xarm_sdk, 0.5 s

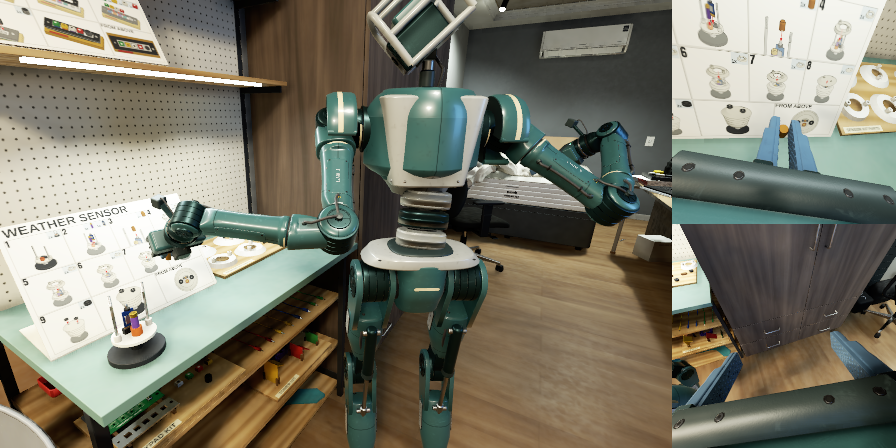R 265 -489 342, 70 48 -53, 66 -72 22, 110. L -67 641 172, 60 53 -60, 66 -75 0, 12. Base. Camera -868 270 504, 95 -5 -31, -5 -100 1
right.set_servo_cartesian([264.9, -489.4, 341.8, 157.7, -55.1, 61.3])
right.set_gripper_position(850)
left.set_servo_cartesian([-67.1, 641.1, 172.0, 179.5, -53.4, 42.0])
left.set_gripper_position(94)
base.move(0.0, 0.0, 0.0)

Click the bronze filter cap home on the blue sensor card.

right.set_servo_cartesian([265.0, -489.4, 342.0, 157.7, -55.1, 61.3])
left.set_servo_cartesian([-186.4, 671.5, 168.2, 180.1, -50.6, 55.2])
left.set_gripper_position(0)
